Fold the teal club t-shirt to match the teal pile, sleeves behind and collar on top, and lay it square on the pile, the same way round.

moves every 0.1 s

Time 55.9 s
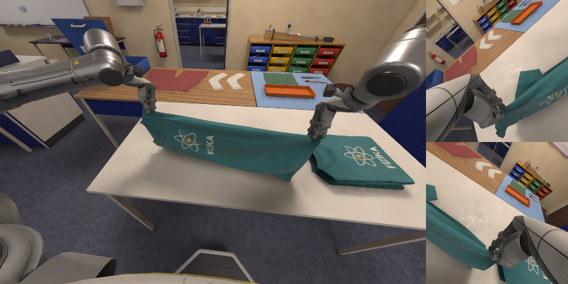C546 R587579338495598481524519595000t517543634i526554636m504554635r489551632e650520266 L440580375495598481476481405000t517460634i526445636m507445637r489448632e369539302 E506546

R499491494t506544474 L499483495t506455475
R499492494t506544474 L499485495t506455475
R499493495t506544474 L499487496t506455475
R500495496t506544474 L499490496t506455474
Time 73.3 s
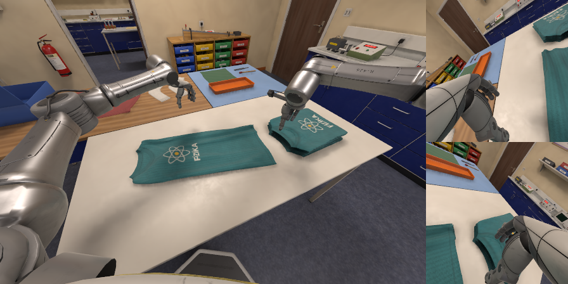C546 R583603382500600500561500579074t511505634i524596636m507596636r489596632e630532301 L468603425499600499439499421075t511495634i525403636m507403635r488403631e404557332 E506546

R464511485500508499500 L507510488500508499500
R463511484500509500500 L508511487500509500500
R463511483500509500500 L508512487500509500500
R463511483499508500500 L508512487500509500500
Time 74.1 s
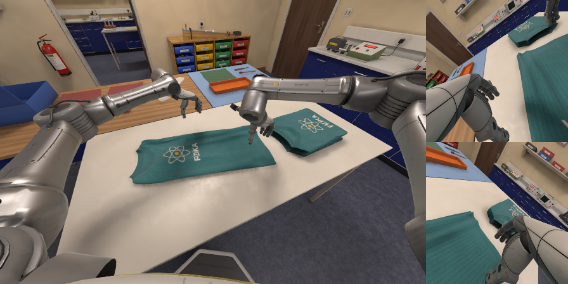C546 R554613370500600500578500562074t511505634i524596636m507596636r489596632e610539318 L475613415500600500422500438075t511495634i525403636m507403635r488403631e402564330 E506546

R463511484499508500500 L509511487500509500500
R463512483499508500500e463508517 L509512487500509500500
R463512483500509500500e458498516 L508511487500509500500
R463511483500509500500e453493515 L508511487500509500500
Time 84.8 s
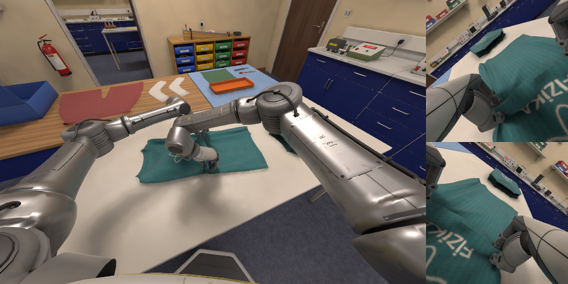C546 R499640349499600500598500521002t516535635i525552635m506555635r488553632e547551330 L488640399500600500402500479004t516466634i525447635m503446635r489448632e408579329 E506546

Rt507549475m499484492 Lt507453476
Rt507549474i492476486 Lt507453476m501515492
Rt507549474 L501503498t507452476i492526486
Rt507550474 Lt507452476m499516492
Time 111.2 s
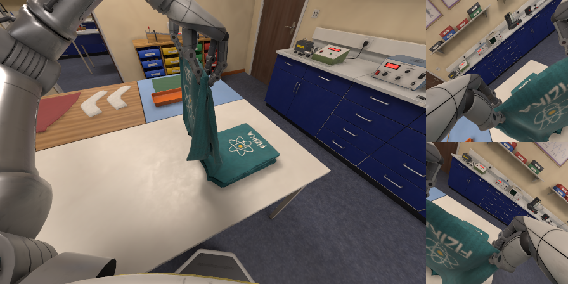C546 R500535342501600500594500534002t516535635i525552635m506555636r488553632e551470294 L482535392500600500406500465004t516466635i525448635m507446637r489448632e404525329 E506546

Rt507549474 Lt507451474
Rt507549474 Lt507451474
Rt507549474 Lt507451474
Rt507549474 Lt507451474
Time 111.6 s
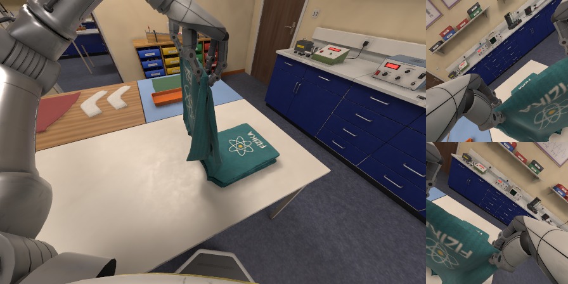C546 R500535342501600500594500534002t516535635i525552635m506555636r488553632e551470294 L482535392500600500406500465004t516466635i525448635m507446637r489448632e404525329 E506546

Rt507549474 Lt507451474
Rt507549474 Lt507451474
Rt507549474 Lt507451474
Rt507549474 Lt507451474
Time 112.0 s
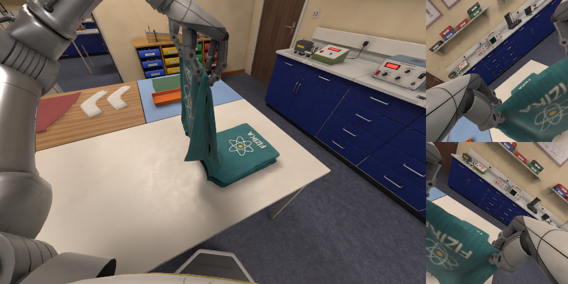C546 R500535342501600500594500534002t516535635i525552635m506555636r488553632e551470294 L482535392500600500406500465004t516466635i525448635m507446637r489448632e404525329 E506546

Rt507549474 Lt507451474
Rt507549474 Lt507451474
Rt507549474 Lt507451474
Rt507549474 Lt507451474
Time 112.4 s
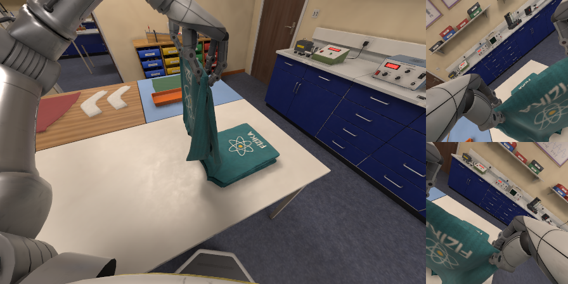C546 R500535342501600500594500534002t516535635i525552635m506555636r488553632e551470294 L482535392500600500406500465004t516466635i525448635m507446637r489448632e404525329 E506546

Rt507549474 Lt507451474
Rt507549474 Lt507451474
Rt507549474 Lt507451474
Rt507549474 Lt507451474
Rt507549474 Lt507451474
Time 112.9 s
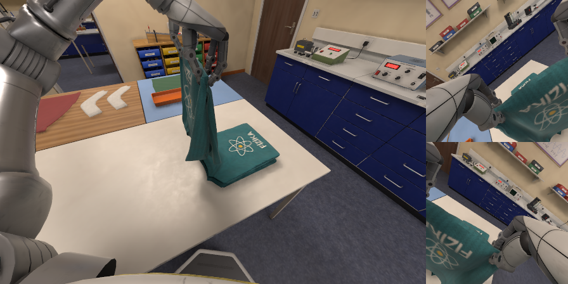C546 R500535342501600500594500534002t516535635i525552635m506555636r488553632e551470294 L482535392500600500406500465004t516466635i525448635m507446637r489448632e404525329 E506546

Rt507549474 Lt507451474
R501500496t507549474 L500500496t507451474
R501501493500499501500t507549474 L498501492500499500500t507451474
R500502489500498501500t507549474 L496502487500498500500t507451474
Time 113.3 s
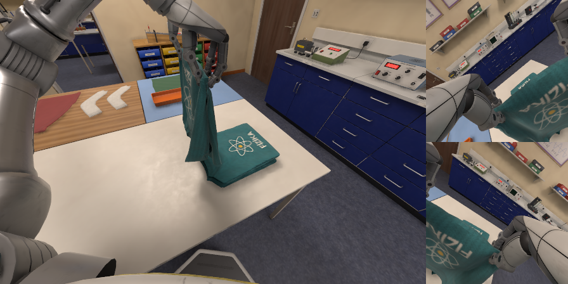C546 R500536340500600500594500535002t516535635i525552635m506555636r488553632e551469293 L481536390500600500407500465004t516466635i525448635m507446637r489448632e402525328 E506546

R499504485500497500500t507549474 L494504483500498500500t507451474
R498507482500497500500t507549474 L493507480500497500500t507451474
R498509480500497500500t507549474 L493509478500497500500t507451474
R500512480500496500500t507549474 L494512478499497500500t507451474
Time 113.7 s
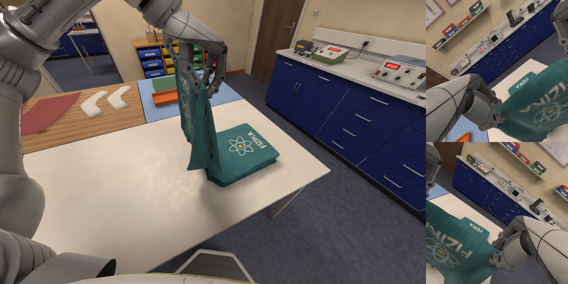C546 R499540333500600500592500539002t516535635i525552635m506555636r488553632e552468292 L478540382500600501408500461004t516466635i525448635m507446637r489448632e395527324 E506546

R501515481500496500500t507549474 L495514478499497500500t507451474
R502518482500497501500t507549474 L497518479500496500500t507451474
R503521482499497501500t507549474 L497521480500496500500t507451474
R505522486499497500500t507549474e500503503 L499522484t507451474
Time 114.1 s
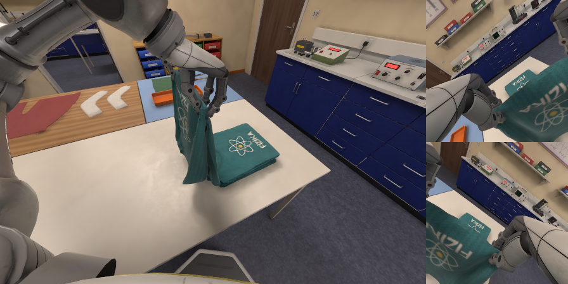C546 R499547327500600500590500543002t516535635i525552635m506555636r488553632e554468293 L476547375500600501410500456004t516466635i525448635m507446637r489448632e386530319 E506546

R505522492t507549474 L502522491499499500500t507451474
R510521499500499500500t507549474 L509522498t507451474e500509502
R517521504t507549474 L516521504t507451474
R521518508t507549474 L521518507t507451474
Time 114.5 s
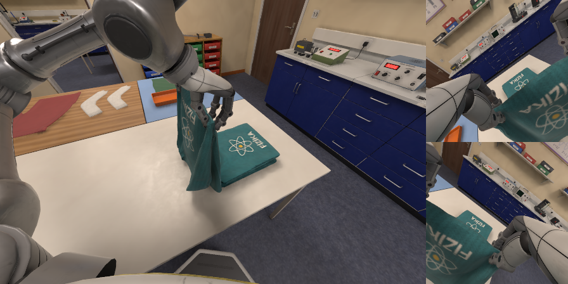C546 R503557326500600500589500545002t516535635i525552635m506555636r488553632e556470295 L479557374500600500410500455004t516466635i525448635m507446637r489448632e386534319 E506546

R523514509t507549474 L523514508t507451474
R523511509t507549474 L523511509t507451474
R523509508t507549474 L523508509t507451474
R524507510t507549474 L524507510t507451474
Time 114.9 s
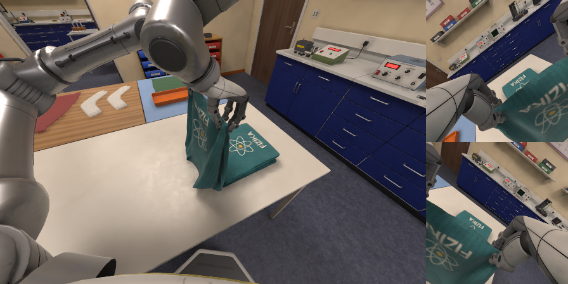C546 R513563331500600500589500545002t516535635i525552635m506555636r488553632e562472298 L489563378500600499410500456004t516466635i525448635m507446637r489448632e393537325 E506546

R526507511t507549474e518504504 L526507510t507451474
R526508511t507549474 L526507511t507451474
R524508510t507549474 L524508510t507451474
R522510509t507549474 L522510509t507451474
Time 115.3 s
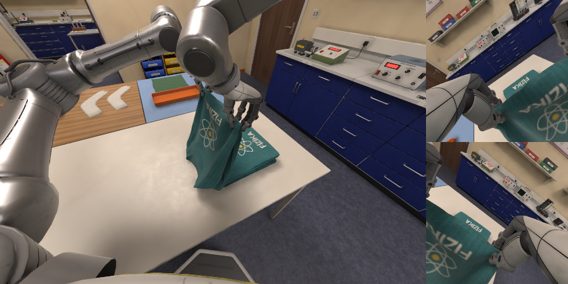C546 R523567336500600500589500545002t516535635i525552635m506555636r488553632e570474299 L499567383500600499410500456004t516466635i525448635m507445637r489448632e402540331 E506546

R522511509t507549474 L521512509t507451474
R521513509t507549474 L520514509t507451474
R520515508t507549474 L520515508t507451474
R519517508t507549474 L520516507t507451474
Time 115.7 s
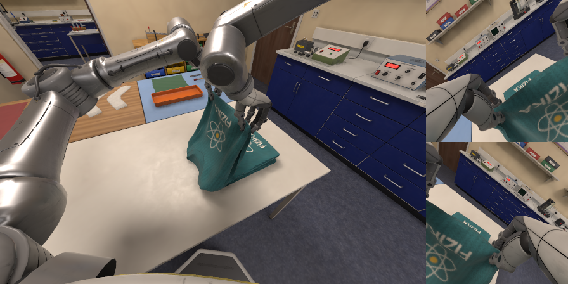C546 R532573340500600500589500545002t516535635i525552635m506555636r488553632e576477302 L508573388500600499410500456004t516466635i525448635m507445637r489448632e410543335 E506546

R518518507t507549474 L519517508t507451474
R518518507t507549474e508510507 L518518508t507451474
R518519508t507549474e508510507 L517519507t507451474
R518519507t507549474 L517520506t507451474
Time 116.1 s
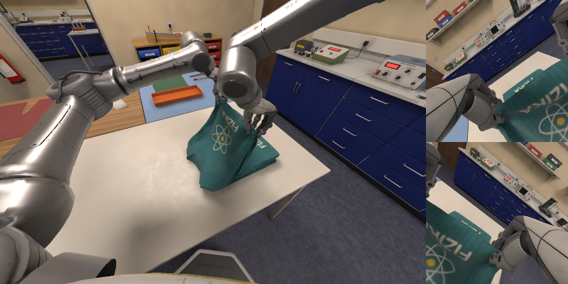C546 R539582344500600500589500545002t516535635i525552635m506555636r488553632e580481304 L515581391500600499410500455004t516466635i525448635m507445637r489448632e417548338 E506546

R518520507t507549474 L517520507t507451474
R517520507t507549474 L518519507t507451474e520509506
R518519507t507549474 L518519507t507451474e518508504
R518518507t507549474 L518518508t507451474
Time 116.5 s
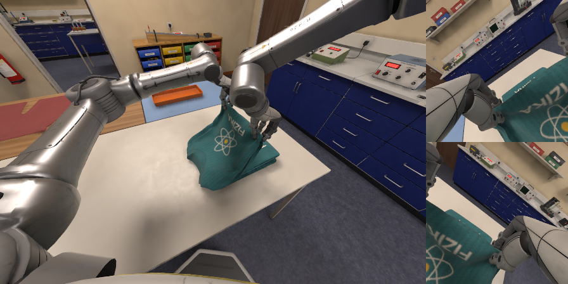C546 R546589347500600500589500545002t516535635i525552635m506555636r488553632e585486307 L522589395500600499410499455004t516466635i525448635m507445637r489448632e424551340 E506546

R517518507t507549474 L518518507t507451474
R517519507t507549474 L517519507t507451474
R517518508t507549474 L517518507t507451474
R518518508t507549474 L517519507t507451474
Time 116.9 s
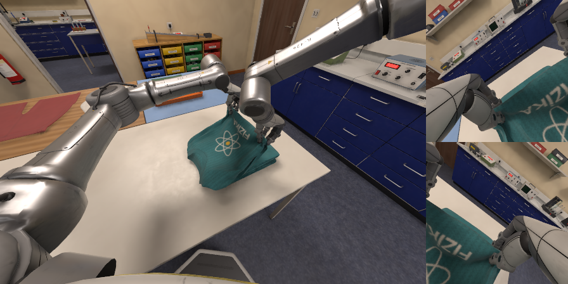C546 R554599352500600500589500545002t516535635i525552635m506555636r488553632e588492310 L530599399500600499410499456004t516466635i525448635m507445637r489448632e432556341 E506546

R518519507t507549474 L517519507t507451474
R517519507t507549474 L517518507t507451474
R516519507t507549474 L517518507t507451474
R516518507t507549474e504513506 L516518507t507451474
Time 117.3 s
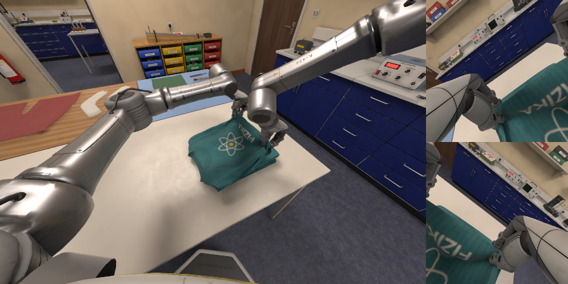C546 R561608355500600500589500545002t516535635i525552635m506555636r488553632e592497312 L537607402500600499410499456004t516466635i525448635m507445637r489448632e441560341 E506546

R515517506t507549474 L515517506t507451474
R513514505t507549474 L512515505t507451474
R511512504t507549474 L510512504t507451474
R508509503t507549474 L508509502t507451474
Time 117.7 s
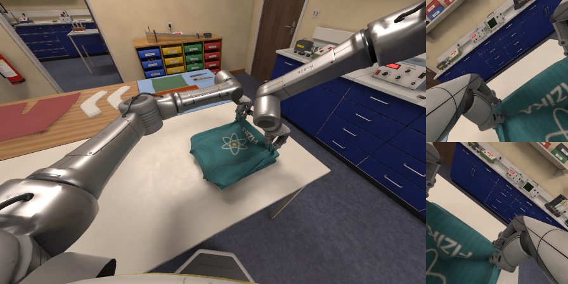C546 R566613357500600500589500545002t516535635i525552635m506555636r488553632e594501314 L542613405500600499410499456004t516466635i525448635m507445637r489448632e449564341 E506546

R505507502t507549474 L506506501t507451474
R503504500t507549474 L503503500t507451474
Rt507549474 Lt507451474
Rt507549474 L499499499501499500500t507451474
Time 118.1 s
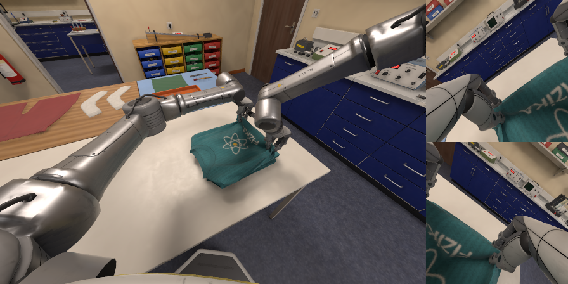C546 R568616358500600500589500545002t516535635i525552635m506555636r488553632e595503314 L544615406500600500411500455004t516466635i525448635m507445637r489448632e452565341 E506546

R499498499t507549474 Lt507451474
Rt507549474 Lt507451474
Rt507549474 Lt507451474
Rt507549474 Lt507451474
Rt507549474 L499499499t507451474
R498499500t507549474 L497499499t507451474
